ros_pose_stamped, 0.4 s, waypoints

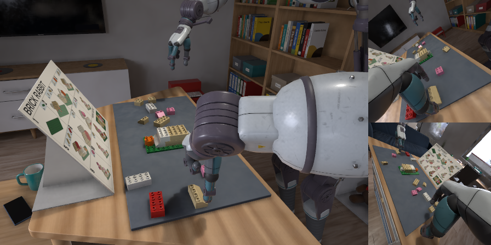R 516 -415 178, 1 0 -100, 84 55 1, 48, tips 21 11 153, 21 105 154, 9 54 93. L 673 235 66, 0 -2 -100, 3 100 -2, 49, tips 21 -11 154, 21 -106 155, 9 -54 93. Camera 864 662 471, -29 -84 -47, -95 32 1
right_pose: {position: {x: 0.5160, y: -0.4152, z: 0.1784}, orientation: {x: 0.475, y: 0.880, z: 0.002, w: 0.003}}
right_gripper: {position: 0.0482}
right_thumb: {thumb_x: 0.0214, thumb_y: 0.0107, thumb_z: 0.1532}
right_index: {index_x: 0.0211, index_y: 0.1047, index_z: 0.1543}
right_middle: {middle_x: 0.0088, middle_y: 0.0540, middle_z: 0.0930}
left_pose: {position: {x: 0.6733, y: 0.2346, z: 0.0665}, orientation: {x: -0.013, y: -1.000, z: 0.010, w: 0.002}}
left_gripper: {position: 0.0490}
left_thumb: {thumb_x: 0.0212, thumb_y: -0.0106, thumb_z: 0.1536}
left_index: {index_x: 0.0214, index_y: -0.1059, index_z: 0.1550}
left_middle: {middle_x: 0.0087, middle_y: -0.0541, middle_z: 0.0931}

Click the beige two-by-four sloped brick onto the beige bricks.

right_pose: {position: {x: 0.5114, y: -0.4258, z: 0.1808}, orientation: {x: 0.487, y: 0.874, z: 0.000, w: -0.001}}
right_thumb: {thumb_x: 0.0215, thumb_y: 0.0109, thumb_z: 0.1532}
right_middle: {middle_x: 0.0088, middle_y: 0.0540, middle_z: 0.0924}
left_pose: {position: {x: 0.6767, y: 0.2322, z: 0.0625}, orientation: {x: -0.021, y: -1.000, z: 0.010, w: 0.002}}
left_gripper: {position: 0.0493}
left_thumb: {thumb_x: 0.0212, thumb_y: -0.0103, thumb_z: 0.1535}
left_index: {index_x: 0.0214, index_y: -0.1061, index_z: 0.1550}
left_middle: {middle_x: 0.0087, middle_y: -0.0547, middle_z: 0.0928}
